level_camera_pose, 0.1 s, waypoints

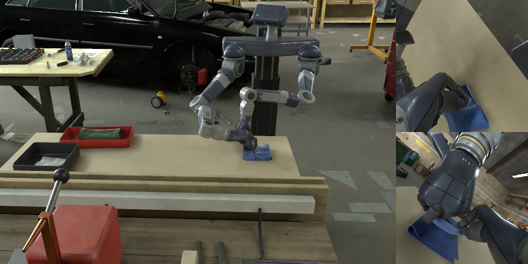R 246 870 1663, 57 82 -3, 82 -57 -4, 0, tips 12 51 123, 26 50 126, 6 64 124, -11 43 56, -22 42 51. L 252 870 1757, 54 84 -7, 84 -53 14, 0, tips 11 -42 124, 24 -43 123, 8 -52 128, -10 -43 56, -22 -42 51. Base. Camera 1744, 0 43 90, 100 1 0
R562717666557582497582443496000t500500500i500500500m500500500r500500500l500500500 L563718689554584493584447514000t500500500i500500500m500500500r500500500l500500500 B500500500

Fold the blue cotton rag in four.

R560719665555583497583445496000t507524488i492483493m500490496r501499501l501500500 L562719690556582493582445513000t507471486i495508496m497519489r500501500
